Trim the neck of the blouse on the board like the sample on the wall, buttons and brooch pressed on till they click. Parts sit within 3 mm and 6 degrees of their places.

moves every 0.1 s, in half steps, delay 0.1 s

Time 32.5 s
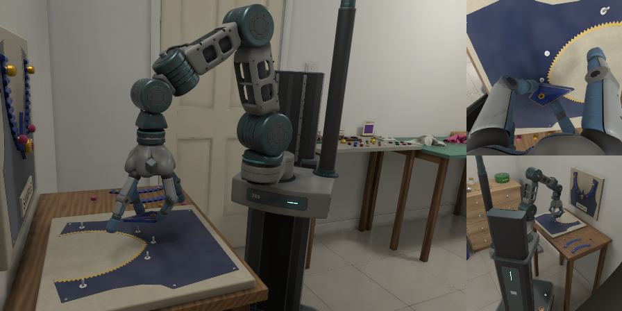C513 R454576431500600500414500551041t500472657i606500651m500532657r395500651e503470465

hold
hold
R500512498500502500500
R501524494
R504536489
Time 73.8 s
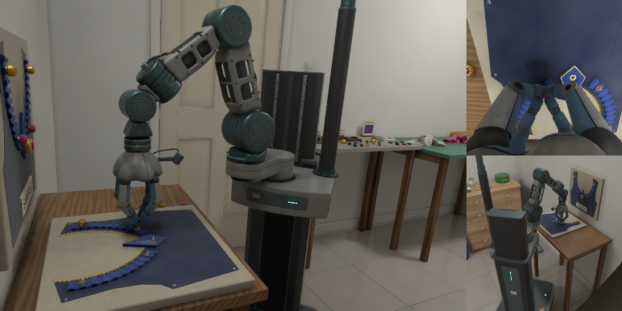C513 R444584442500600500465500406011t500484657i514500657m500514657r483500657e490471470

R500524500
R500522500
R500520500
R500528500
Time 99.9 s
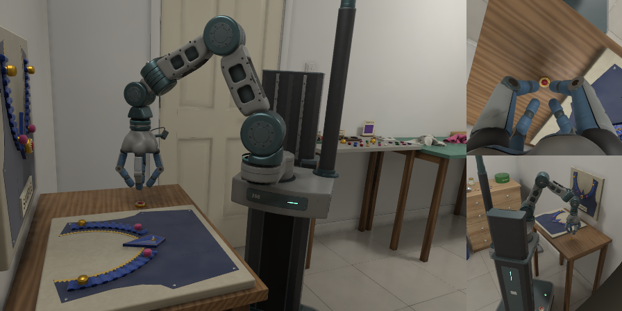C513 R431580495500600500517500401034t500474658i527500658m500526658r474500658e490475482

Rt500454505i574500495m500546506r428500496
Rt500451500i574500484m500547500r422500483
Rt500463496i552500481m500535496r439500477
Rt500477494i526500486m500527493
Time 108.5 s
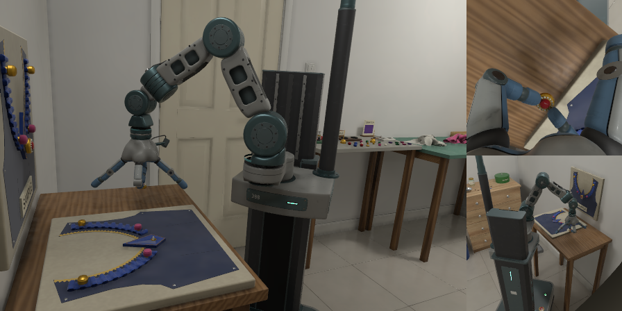C513 R434584488500600500516500401023t500480627i626500636m500521627r372500634e489476481

R548490378
R547500376
R547502374
R549502373
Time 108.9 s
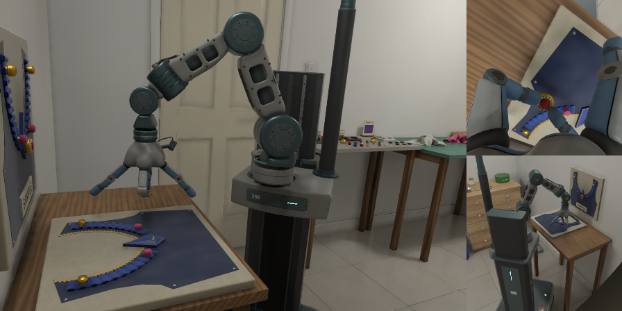C513 R444582462500600500516500401023t500480627i624500638m500521627r372500634e500474471

R548500378
R544500389
R537502404
R525506435
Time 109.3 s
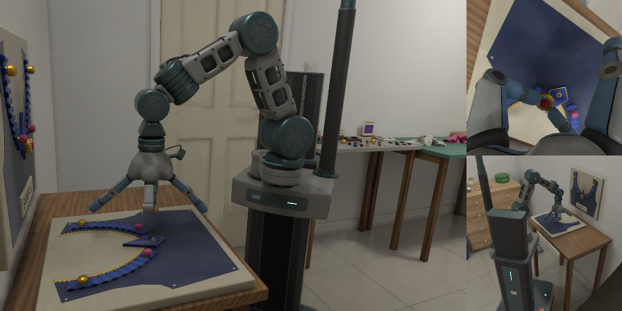C513 R453582438500600500516500401023t500480627i624500638m500521627r372500634e506474462

R513508467
R505506485
hold
R501502496
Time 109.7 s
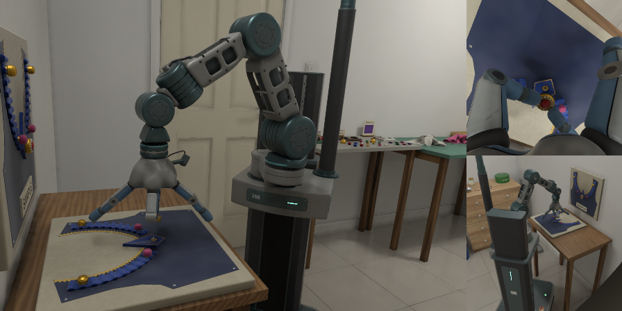C513 R456583431500600500516500401023t500480627i624500638m500521627r372500634e507476459

hold
R500500500
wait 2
R498524500
R498546500
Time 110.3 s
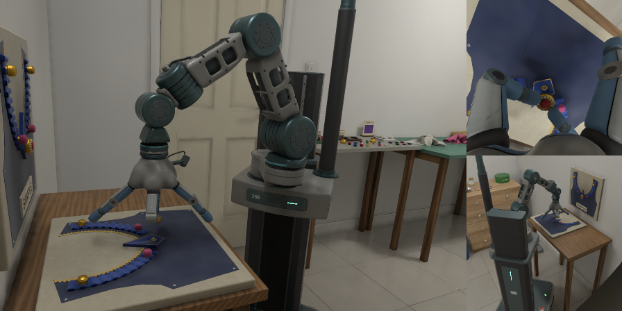C513 R456584430500600500516500401023t500480627i624500638m500521627r372500634e507476459

R498550500e481520486
R498538500e487518488
R500528500
R500524500
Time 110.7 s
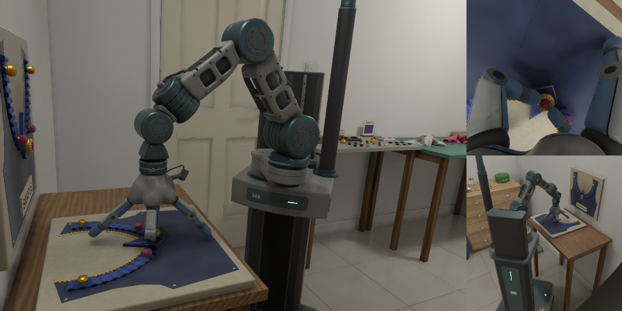C513 R456593430500600500516500401023t500480627i624500638m500521627r372500634e503479456

R500520500
R500520500
R500524500
R502524500i503500497
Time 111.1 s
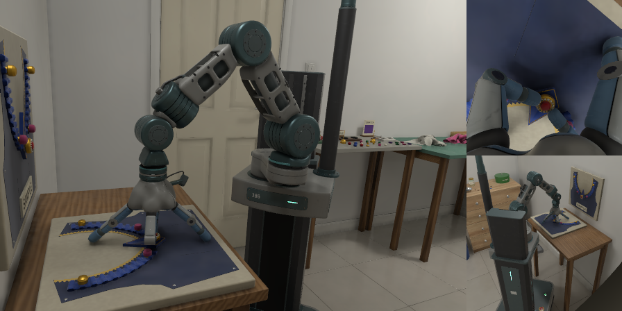C513 R456596430500600500516500401023t500480625i624500637m500522625r372500634e501481455

R502514500i504500496
R504500499i505500495
R502492500
R502486500
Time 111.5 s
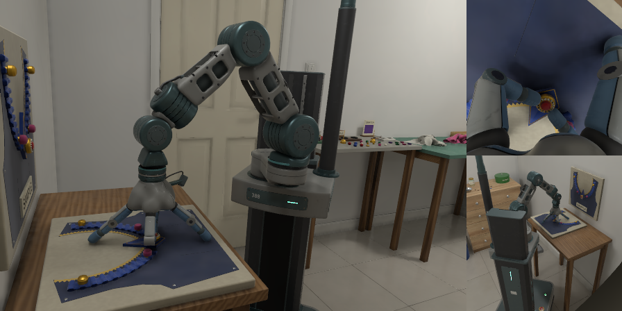C513 R456596430501600500516500401023t500479626i626500636m500521625r372500634e501481455

R502488500
Ri499500500
R500498500
hold
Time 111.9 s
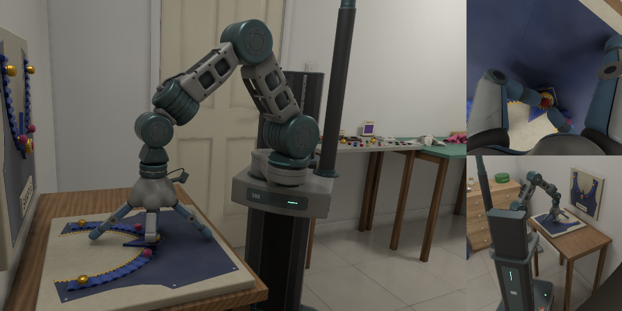C513 R456594430500600500516500401021t500480627i624500637m500520625r372500634e502480455

Ri503500497
hold
R500496500i505500496
hold
hold
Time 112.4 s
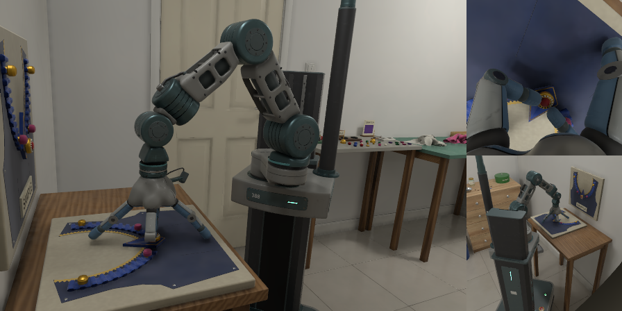C513 R456594430500600500516500401020t500481626i624500638m500519625r372500634e502480456

R500500500
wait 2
Rt500488502i498500502m500512502r504500504
R500502500
Rt500490501
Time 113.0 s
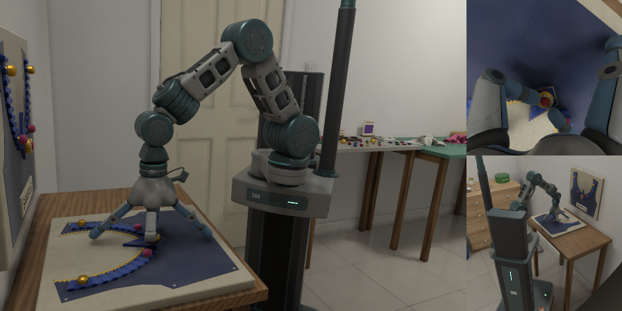C513 R456594430500600500516500401030t500475627i625500637m500524626r373500636e503480456

R500498500
R500484500
R500468500502500502500
R502446498513500501500
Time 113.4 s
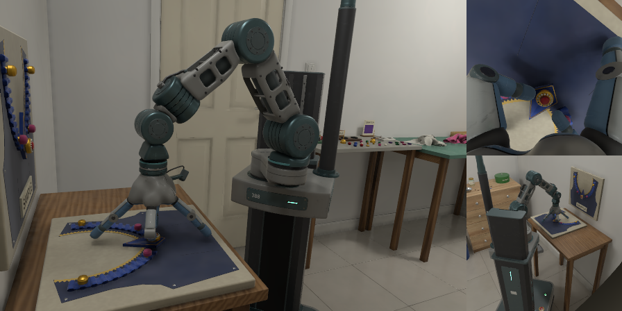C513 R456593430500600500516500401044t500468628i624500638m500531627r376500638e503479456

R501432496525500503500
R503438493532500506500
R503458493534500505500
R503480495534500505500
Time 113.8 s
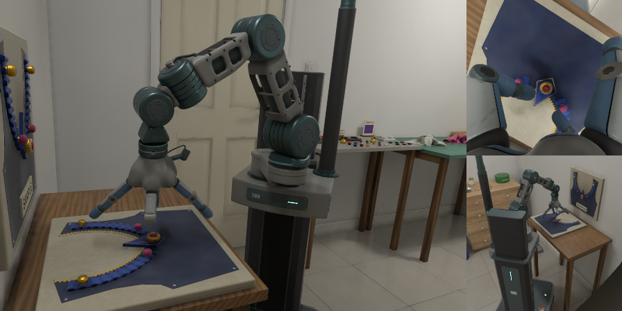C513 R456579430497599517516517403044t500468628i624500638m500531627r376500638e509477453

R501494496531500504500
R502500498521500502500
hold
hold
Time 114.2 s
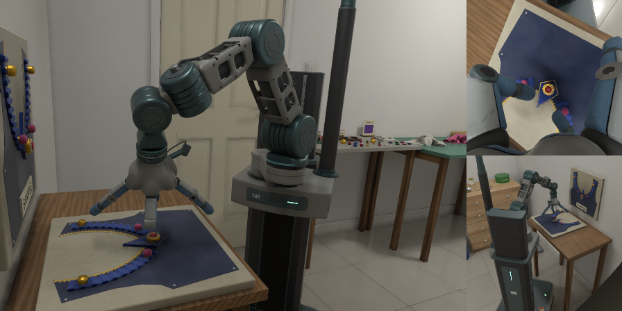C513 R456578430495594533515534407044t500468628i624500638m500531627r376500638e508481445

hold
hold
Rt500503503i496500504m500500504r504500504
Rt500516513i480500516m500499517r522500516
Rt500532519i439500530m500500533r562500530
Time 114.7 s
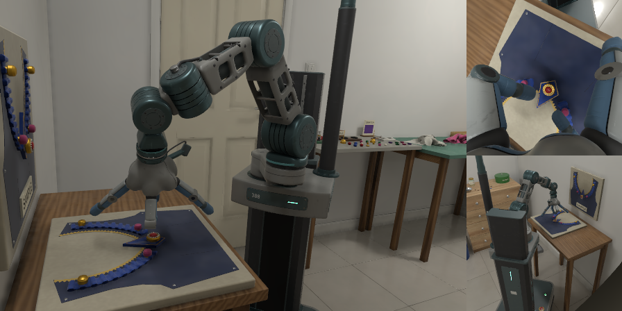C513 R456578430495594534515534407044t500469629i623500638m500531628r376500638e508481444

Rt500545514i416500527m500494535r584500527
Rt500549498i421500515r578500515
hold
Rm500495501
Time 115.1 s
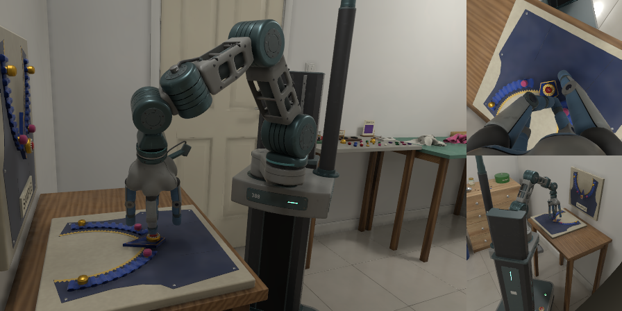C513 R456578430495594534515534407000t500519647i541500670m500530667r459500670e508481444

Rt500505496i490500498m500494499r509500498
Rt500498501i486500492m500488492r509500493
Rt500490505i490500480m500485478r508500479
Rt500479511i495500464m500489461r509500463
